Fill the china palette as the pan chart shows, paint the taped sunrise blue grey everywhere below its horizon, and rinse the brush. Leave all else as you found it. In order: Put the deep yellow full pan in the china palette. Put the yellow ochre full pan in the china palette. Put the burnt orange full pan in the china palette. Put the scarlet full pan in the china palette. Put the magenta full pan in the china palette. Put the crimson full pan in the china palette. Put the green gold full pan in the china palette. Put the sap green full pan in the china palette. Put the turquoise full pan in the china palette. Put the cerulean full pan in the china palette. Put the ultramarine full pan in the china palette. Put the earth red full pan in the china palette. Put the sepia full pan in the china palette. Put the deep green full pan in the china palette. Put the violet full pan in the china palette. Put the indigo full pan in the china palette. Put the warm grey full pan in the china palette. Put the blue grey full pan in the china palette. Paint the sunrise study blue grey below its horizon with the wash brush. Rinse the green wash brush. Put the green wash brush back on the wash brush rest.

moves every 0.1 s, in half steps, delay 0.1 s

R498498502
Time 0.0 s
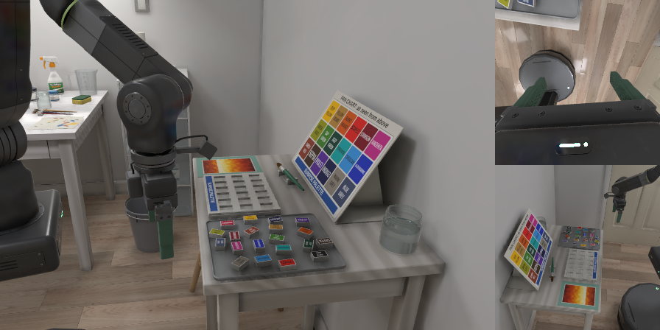C522 R463594393500600500536500407110e406471430

B504499506
B515498521
B529497539
B540496552
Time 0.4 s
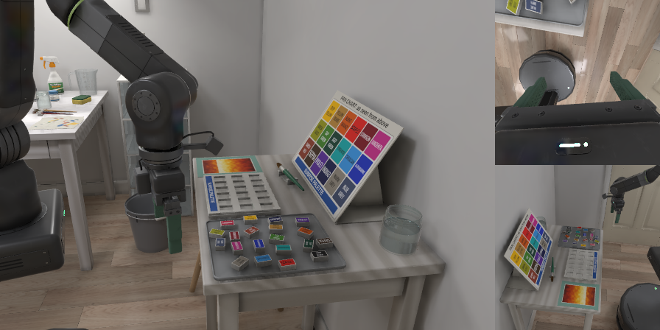C522 R471593401500600500542500409110e412471434

B543495556
B538496551
B527497537
B512499517
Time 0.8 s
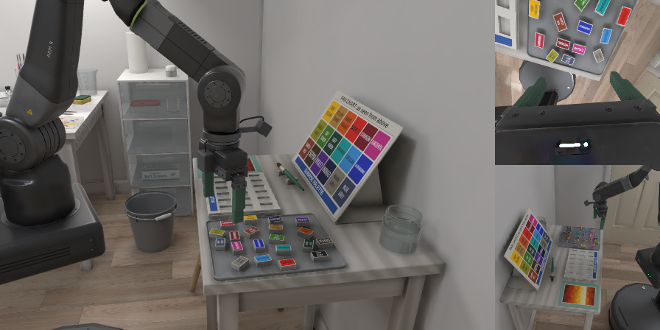C522 R491594425499600500554500416110e428471448

hold
hold
hold
hold
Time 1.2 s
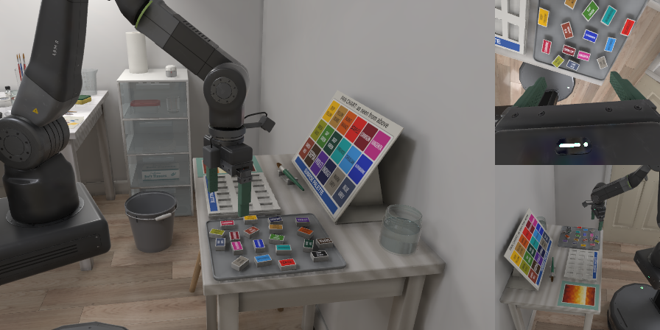C522 R491593425500600500555500416110e428471449

hold
hold
hold
R504490503
R511480506500502500500
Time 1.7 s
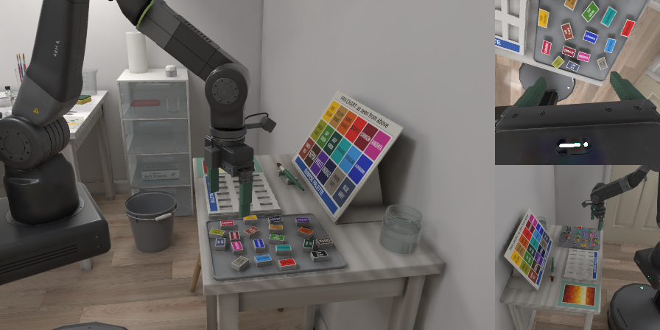C522 R491593425500600500555500416110e428471449

R521464511500506500500
R530450516500508500500
R536442517500508500500
R534442517500506500500
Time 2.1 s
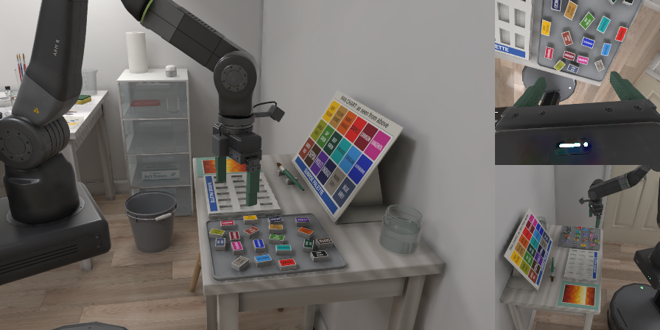C522 R497585428500600500551500414110e426470450

R526456514500504498500
R515472508500504498500
R506488503
hold
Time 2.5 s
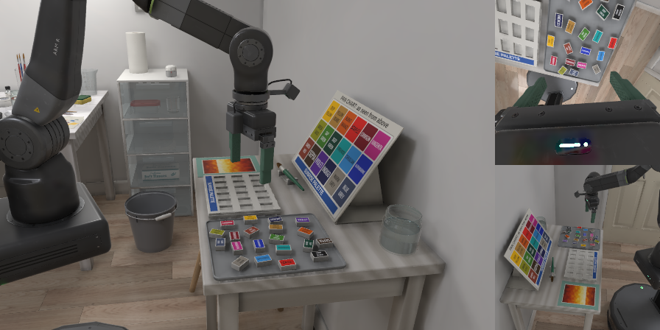C522 R502577430500600500548500412110e426470451

hold
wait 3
R496498501
hold
R496496501
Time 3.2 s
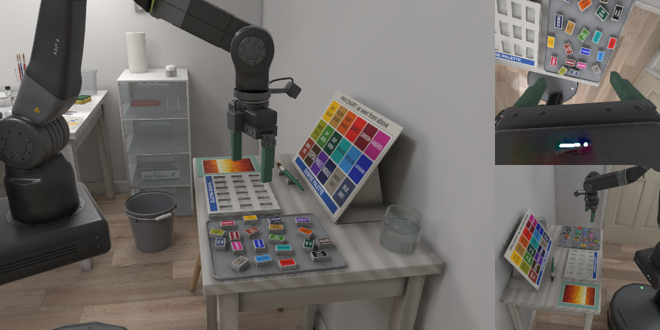C522 R502577430500600500548500412110e426470451

hold
hold
R497506506500494500460
R498512512500486500460
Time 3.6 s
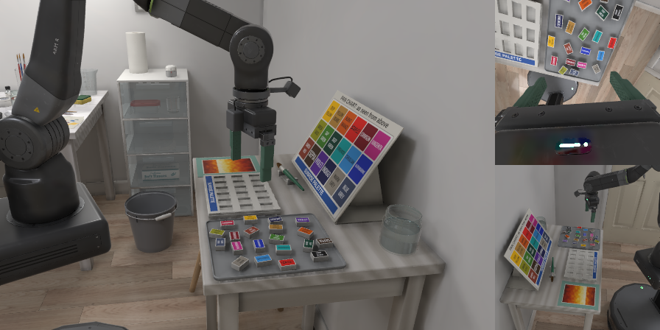C522 R502577430500600500549500413110e425470451

R499522520500476500460
R500530526498468500460
R498534530498464500460
R500534530500462500477
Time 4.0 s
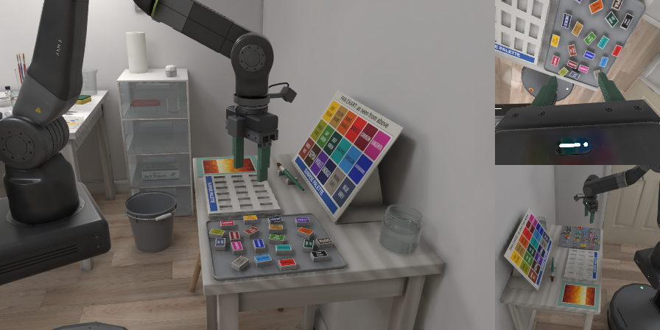C522 R502582434500600500564500424052e428471453

R500536530500462500500
R500536530500462500500
R500536532500462500500
R498536530500462500500
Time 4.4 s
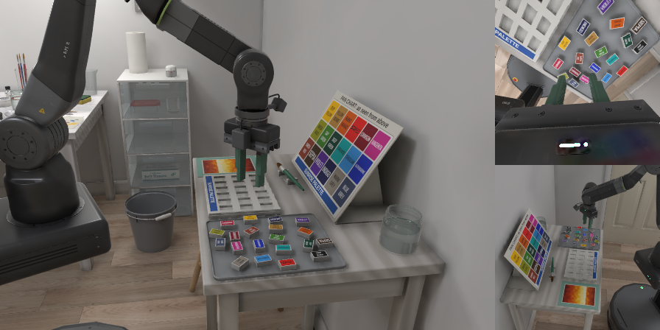C522 R503590441500600500583500445039e433473456

R498536530500462500500
R500536530500462498500
R500536530502462498500
R498536528502462500500
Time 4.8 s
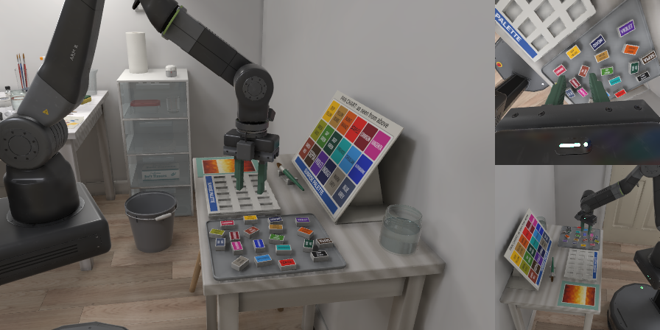C522 R503599447500600500596500470039e437476459

R499540522500462500500
R499542520500462500500
R498542514500462500500
R499540508500466500500
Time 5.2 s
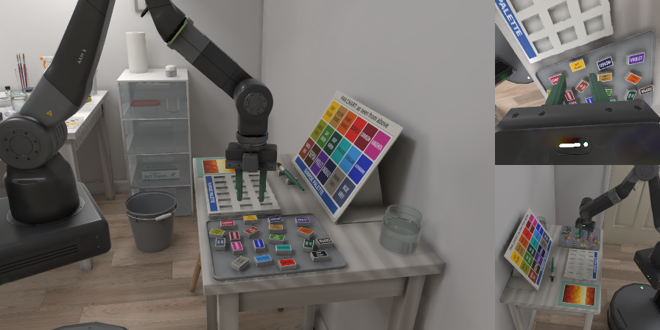C522 R503607452500600500600500499039e443480461

R497532504500474500500
R498520502500482498500
R498508500
hold
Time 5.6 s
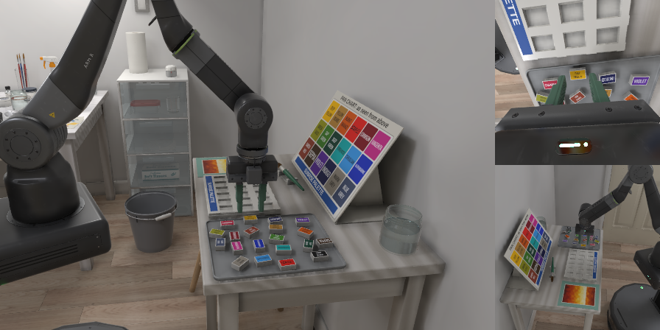C522 R503614453500600500599500516039e446482462

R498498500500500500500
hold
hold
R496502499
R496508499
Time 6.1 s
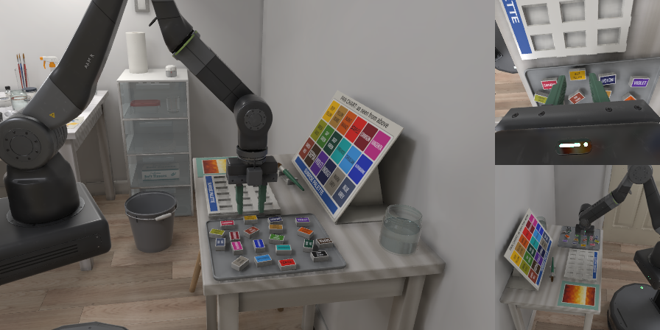C522 R503614453500600500599500516039e447482462

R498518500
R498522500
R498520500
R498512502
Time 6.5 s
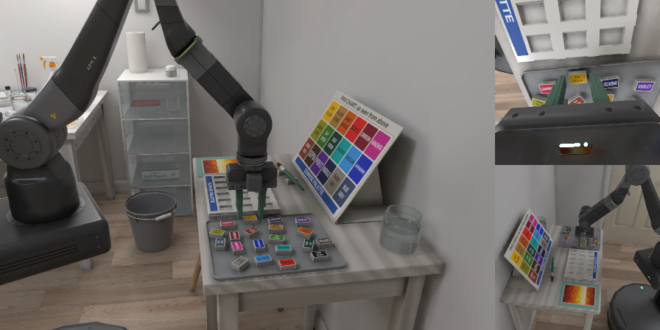C522 R503618453500600500599500516039e449485462

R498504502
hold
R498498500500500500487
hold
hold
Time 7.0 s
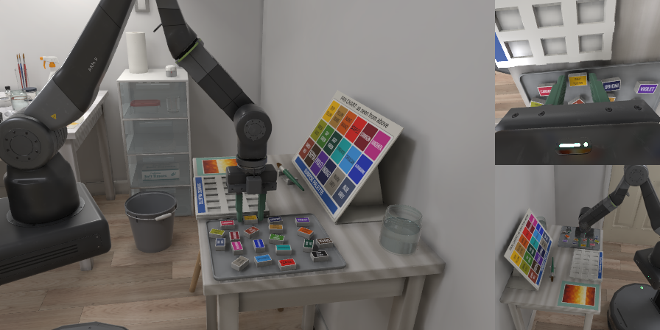C522 R503619453500600500599500516039e450485462

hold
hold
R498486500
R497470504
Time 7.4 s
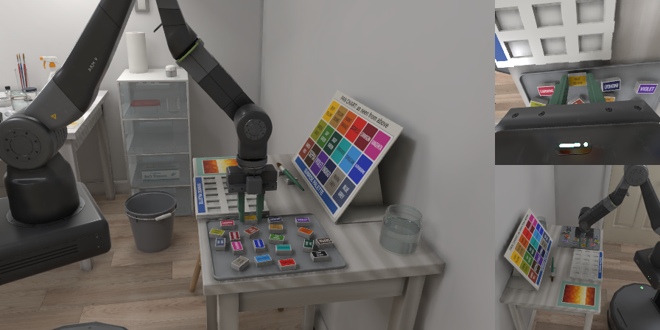C522 R503618453500600500599500516030e449485462

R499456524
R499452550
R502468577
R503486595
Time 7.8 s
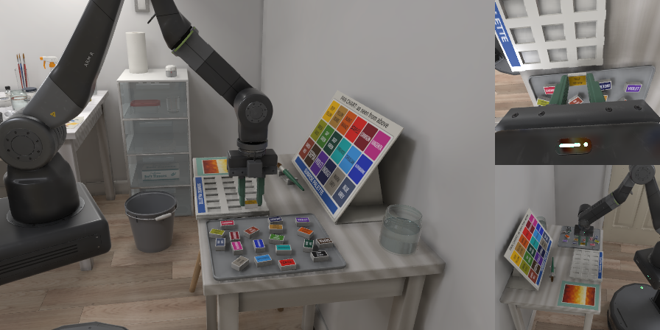C522 R503610462500600500599500516030e444481467

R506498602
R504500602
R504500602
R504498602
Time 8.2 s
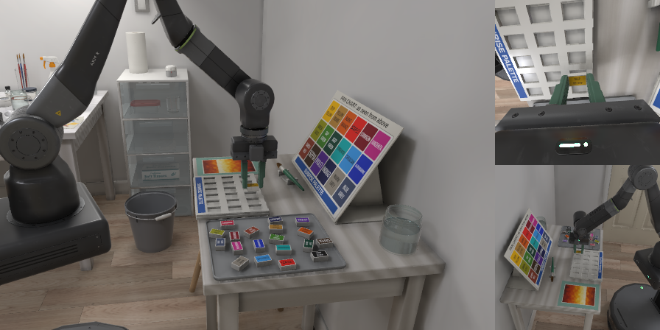C522 R505610484500600499599501516030e443483478

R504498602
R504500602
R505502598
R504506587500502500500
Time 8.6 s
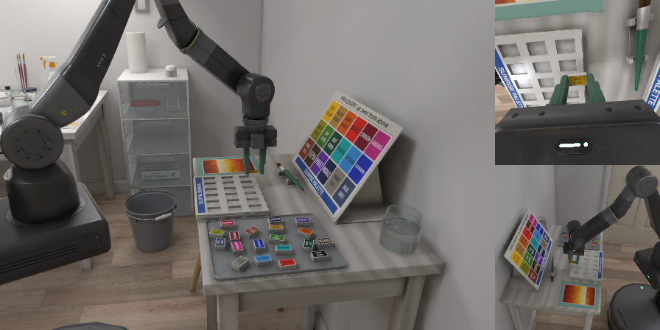C522 R506610506500600499599500516030e443486488

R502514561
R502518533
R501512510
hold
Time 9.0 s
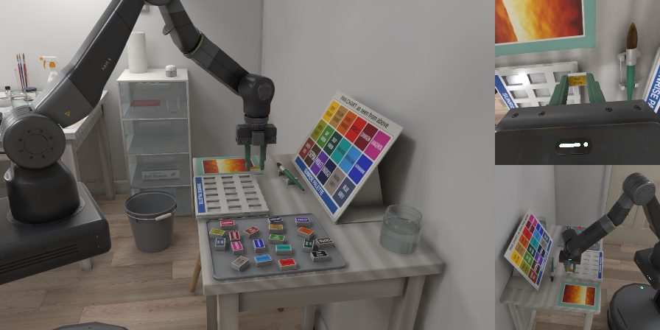C522 R507613515500600499599501515030e444490494

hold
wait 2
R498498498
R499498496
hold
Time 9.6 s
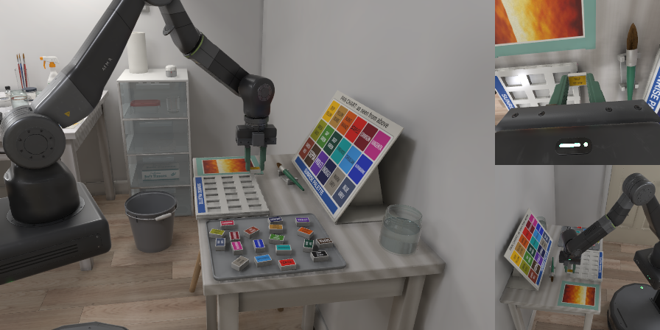C522 R507613514500600499599500515030e444490494

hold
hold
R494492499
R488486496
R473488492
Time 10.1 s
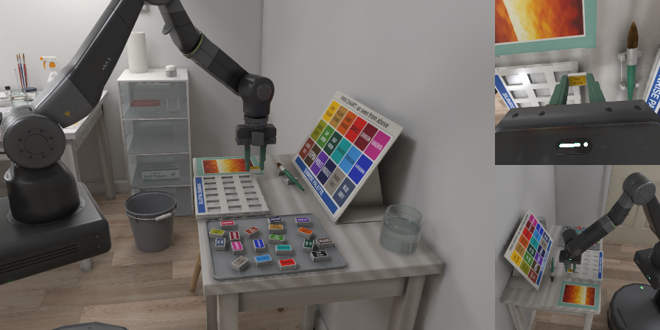C522 R506612514500600499599500515030e443489493

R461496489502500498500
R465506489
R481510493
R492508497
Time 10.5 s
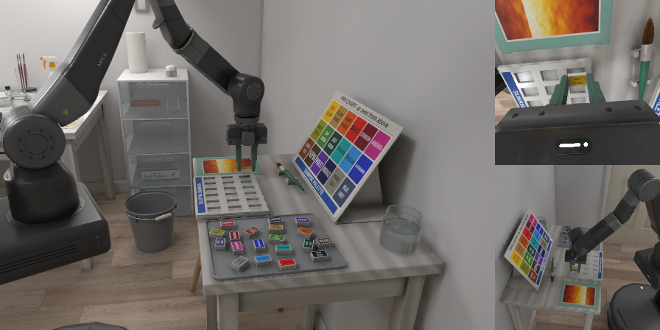C522 R500613512500600500599499515030e440486492

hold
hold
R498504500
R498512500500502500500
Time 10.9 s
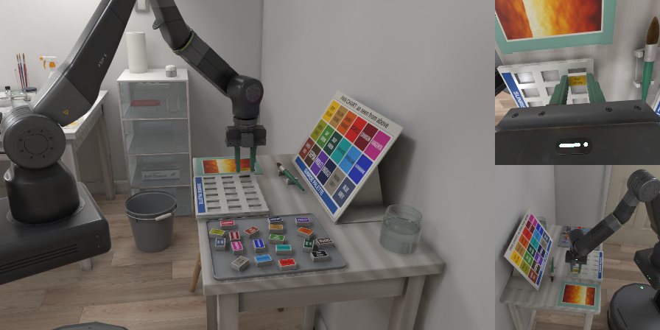C522 R500614512500600500599500515030e440486492

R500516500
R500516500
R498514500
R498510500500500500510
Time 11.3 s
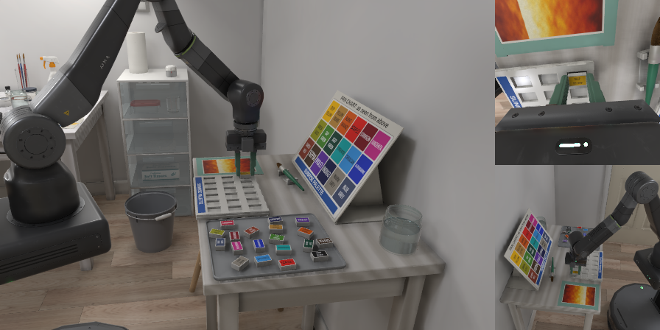C522 R500617512500600500599500515030e442488493

R498504500500500500506
hold
hold
R498498500
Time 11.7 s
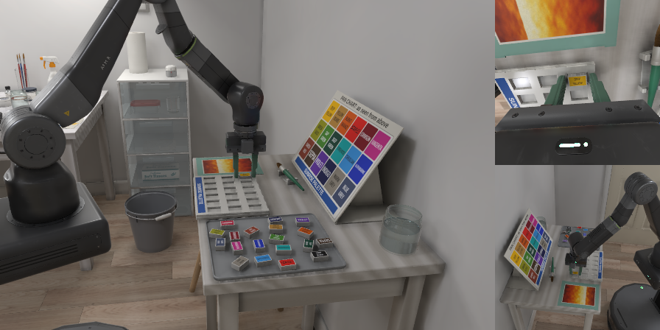C522 R500618512500600500599500515036e443489494

R498482498
R501466490500500500503
R509456461500502500500
R518458430500506500500
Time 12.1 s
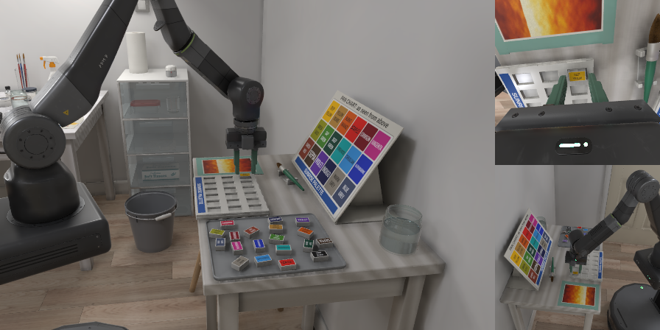C522 R501613509500600500599500514036e441485490

R523474404500506500500
R525490392500506500500
R527500391500506500500
R527500391498506500500
